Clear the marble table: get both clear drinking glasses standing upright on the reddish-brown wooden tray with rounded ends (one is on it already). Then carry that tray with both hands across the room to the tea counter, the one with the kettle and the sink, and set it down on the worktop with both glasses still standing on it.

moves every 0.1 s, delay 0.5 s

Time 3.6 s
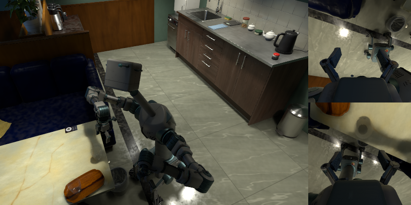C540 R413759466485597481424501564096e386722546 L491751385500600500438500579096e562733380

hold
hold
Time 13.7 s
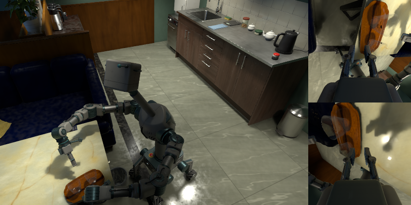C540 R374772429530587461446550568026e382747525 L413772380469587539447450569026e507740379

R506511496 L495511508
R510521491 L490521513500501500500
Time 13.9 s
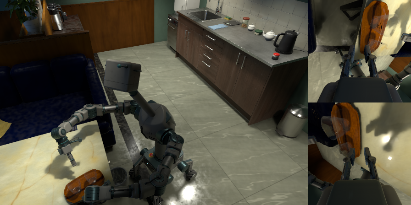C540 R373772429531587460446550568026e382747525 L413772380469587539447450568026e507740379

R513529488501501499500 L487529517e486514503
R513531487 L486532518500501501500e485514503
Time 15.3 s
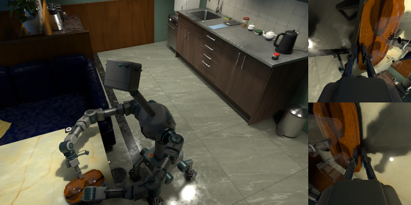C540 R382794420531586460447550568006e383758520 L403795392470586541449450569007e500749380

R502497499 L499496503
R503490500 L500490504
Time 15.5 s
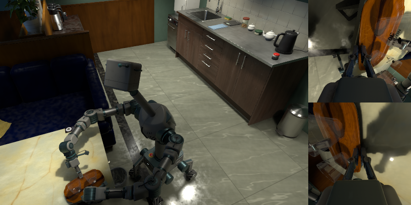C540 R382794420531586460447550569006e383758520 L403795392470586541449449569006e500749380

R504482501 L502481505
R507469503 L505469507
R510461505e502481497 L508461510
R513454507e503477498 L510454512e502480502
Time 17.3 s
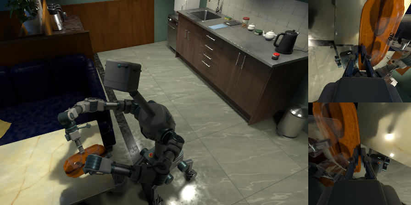C540 R395738430531587461447549569006e388728522 L417739402470587540448450569006e508722385

hold
B500499499
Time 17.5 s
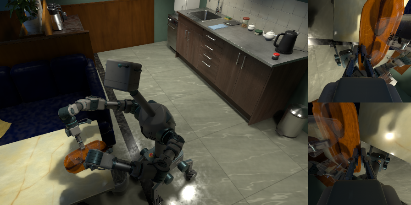C540 R396732432531587461446549569006e390725521 L418733403470587540448450569006e507720387

B498496495
B496491490
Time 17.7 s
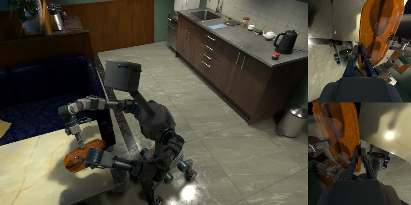C540 R397730432531587462446549569006e390724521 L418731403470586540448450569006e507719387

B494485485
B493480480
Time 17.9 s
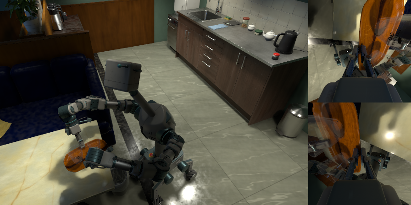C540 R397730432531587462446549569006e390724521 L418731403470586540448450569006e507719387

B491475475
B488471470
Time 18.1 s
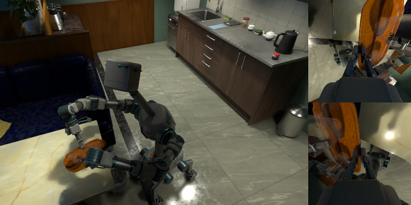C540 R396730432531587462447549569006e390724521 L418731403470586540448450569006e507719387

B486466465
R504496500499501500500 L501496508 B484462460
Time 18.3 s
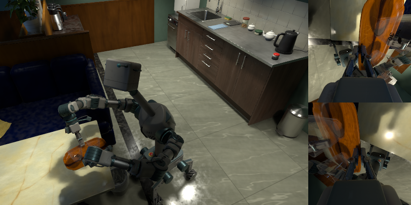C540 R395730435530587461447549570006e390724525 L417731406470586541449449569006e505719389

B483458457
B481454452
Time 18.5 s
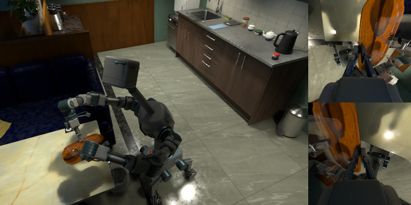C540 R390730446528587460450549571006e388724534 L410731416472586542452449571006e499719394

B479451448
B477447445
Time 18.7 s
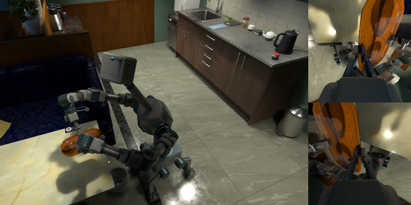C540 R386730456527587459453549573006e387724546 L405731425474586543454450573006e491719402

B476444442
B474441438
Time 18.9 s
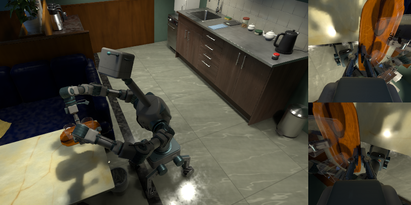C540 R380730473525587457457549576006e386724563 L397731441476586544458450576006e482719413

B473439435
B473438434
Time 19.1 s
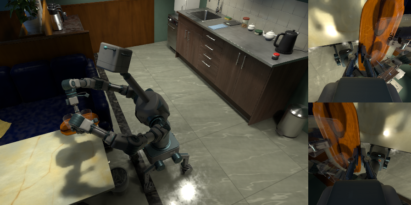C540 R372730500521587455465549580006e386724583 L386731466480586547466450579006e471719426

B472435432
B471434430
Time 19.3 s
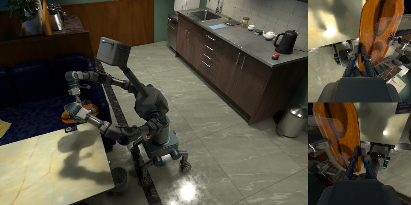C540 R367730525517587454471549582006e389724606 L379731490484586548472450582006e460719443

B470433429
B469432428
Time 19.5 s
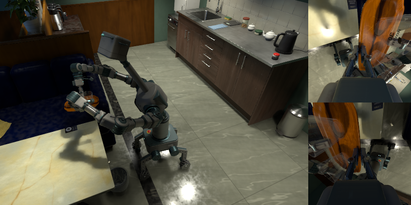C540 R365730554513587452480550584006e394724632 L373731518489586549480450584006e449719462

B469432428
B470433429
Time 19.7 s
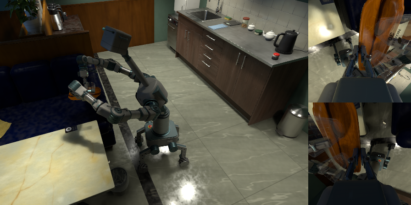C540 R365730584508587451488550586006e401724658 L369731548494586550489450586006e440719484

B470433429
B470433429
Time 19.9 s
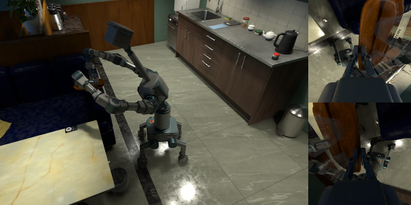C540 R368730616502587451498550587006e412724685 L368731580500586550498450586006e432719508

B471434430
R502496496 B472436433
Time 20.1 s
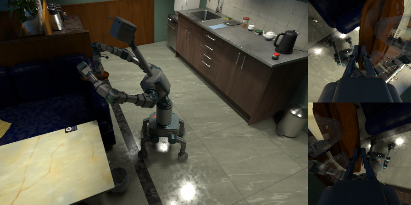C540 R375730648497587450507550587006e427724712 L372731612505586550508450586006e427719534

B473438435
B474440437
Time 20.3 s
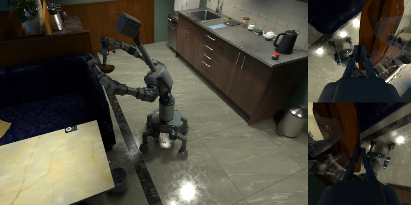C540 R386730679491587451516550585006e444724737 L378731644510586549517450585006e425719560

B475443439
B476446442
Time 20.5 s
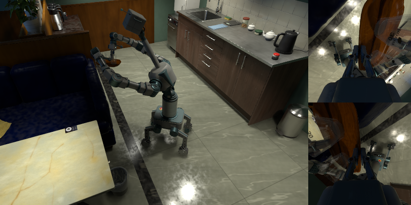C540 R399730708486587452526550583006e463724760 L388731674516586548526450582006e426719586

B478449446
B480452451
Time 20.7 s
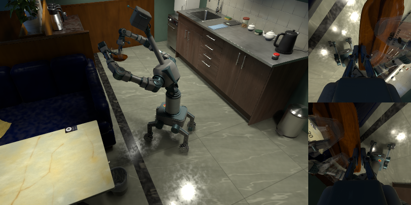C540 R415730735481587454534550580006e484724779 L400731702520587546534450580006e429719610

B481456454
B483461458
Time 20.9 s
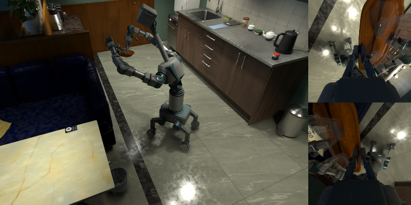C540 R432730758477587456541550576006e505724796 L414731726525587544542450576006e434719633

B486465463
B488469468
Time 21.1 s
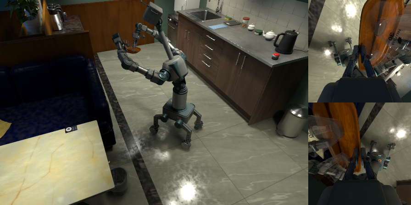C540 R445730773474587457546550573006e526724809 L426731742527587542547450573006e441719653

B489473472
B491478477
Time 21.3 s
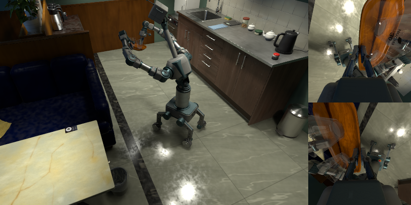C540 R466730793470587460553550569006e545724819 L443731764531587539553450568006e448719670

B493483482
B495487487
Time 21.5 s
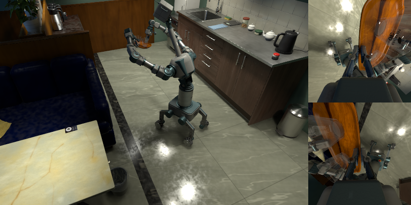C540 R477730802468587461556550566006e562724826 L453731775533587537557450566006e455719684

B497492492
hold
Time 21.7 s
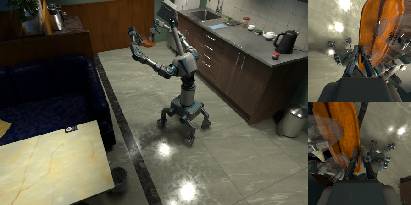C540 R491730813466587464560550563006e575724831 L466731787535587535560450562006e461719694

B502500496
B505500492
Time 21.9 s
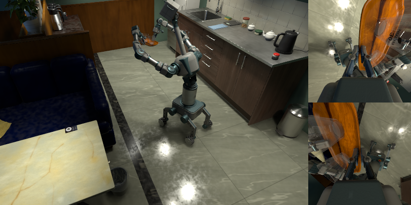C540 R498730817465587464562550561006e585724834 L472731792536587535562450560006e466719701

B507499486
B508498480
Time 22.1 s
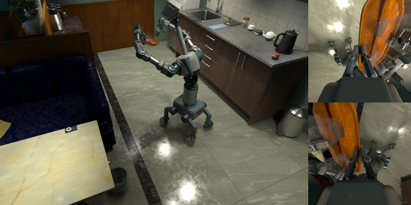C540 R503730820464587465563550560006e591724835 L477731796537587534563450559006e469719705

B511498474
B513497469
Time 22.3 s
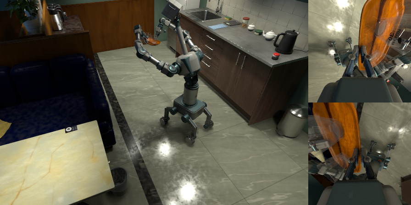C540 R505730822464587465563550559006e592724836 L478731797537587534564450559006e470719707

B516497464
B518497459
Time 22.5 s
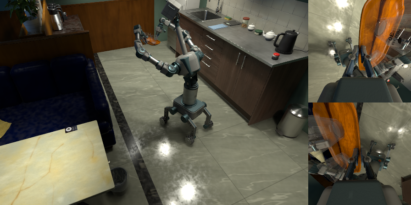C540 R505730823464587466564549558006e593724836 L478731799538586533564449557006e469719709

B520496454
B522495449
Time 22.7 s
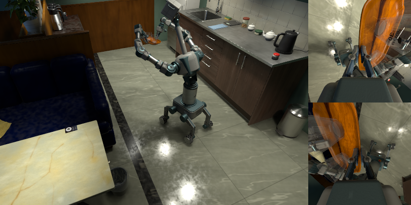C540 R508730828463587468566549556006e596724838 L480731805539586532566450555006e468719715

B524494444
B525494440
